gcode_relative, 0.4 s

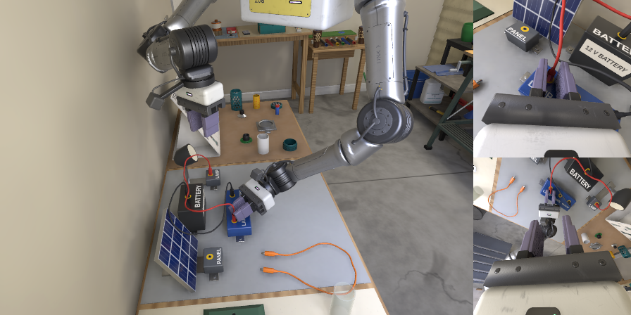R 492 86 365, 0 0 -100, 0 -100 0, 32. L 432 105 63, 92 -25 -29, -26 -96 1, 18. Base. Camera 889 556 697, -60 -57 -57, -66 75 -6

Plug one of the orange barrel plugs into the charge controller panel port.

T2 G91 G1 X-6.4 Y2.8 Z3.6 A0.0 B0.0 C0.0 S25.7
